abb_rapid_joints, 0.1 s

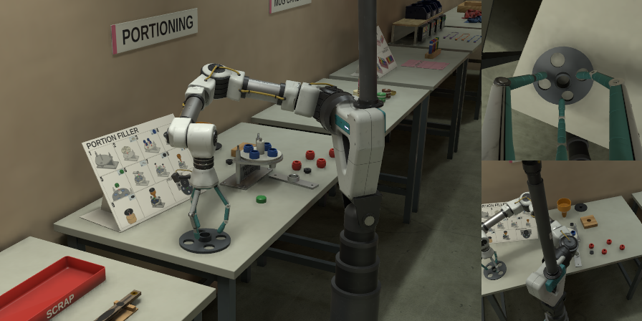R joints 108 23 -109 94 -79 76 18, 505 8 42, 0 0 -100, -64 -76 0, 72, tips 0 -42 199, 36 21 200, -37 21 200. Torso joints 297. Base. Camera 798 1760 900, -21 -92 -34, -97 22 0
MoveAbsJ [107.7,22.7,-109.1,94.1,-78.9,75.7,18.1], vmax, fine, tool0;
g_MoveTo 71.9;
Set_thumb [0.0,-42.4,199.4];
Set_index [36.3,21.2,199.9];
Set_middle [-36.8,21.3,199.8];
Set_torso [296.7];
Set_base [0.0,0.0,0.0];

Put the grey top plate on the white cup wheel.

MoveAbsJ [106.7,22.8,-109.8,94.3,-79.9,74.9,18.3], vmax, fine, tool0;
g_MoveTo 62.3;
Set_thumb [0.0,-37.4,199.4];
Set_index [31.4,18.2,199.9];
Set_middle [-32.1,18.5,199.8];
Set_base [0.0,0.1,0.0];
